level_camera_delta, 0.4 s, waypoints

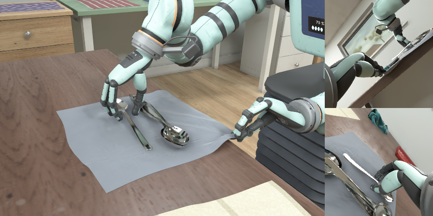R -65 270 528, 0 100 0, -89 0 -46, 20, tips 12 23 104, 18 56 105, 3 56 106. L 136 282 467, -77 52 -36, 46 85 25, 0, tips 7 -42 103, 20 -41 105, 3 -54 104. Base. Camera 290, 0 44 90, 100 -1 0

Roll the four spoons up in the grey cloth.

R494502507500501500501t500500501i500501500m500500500 L500500500500500500500t507487496i496511495m500502500
